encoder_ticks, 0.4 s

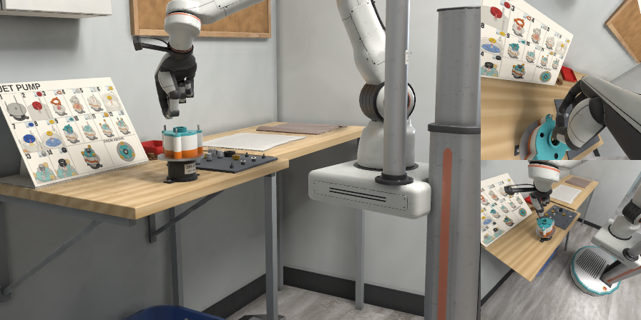R joints -57 16 95 -65 83 74, 480 402 1009, 1 -3 -100, 90 -43 3, 0, tips 24 51 155, 26 80 157, 10 63 92, -14 60 82, -31 58 74. Torso joints 462. Base. Camera -777 1357 1174, 71 -68 -18, -70 -72 -2
1395,2230,3134,1305,2996,2889,0,24,51,155,26,80,157,10,63,92,-14,60,82,-31,58,74,462,0,0,2048

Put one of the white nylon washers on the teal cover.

1394,2244,3136,1313,2956,2907,0,25,55,153,26,77,155,10,63,91,-14,60,81,-30,58,74,462,0,0,2048
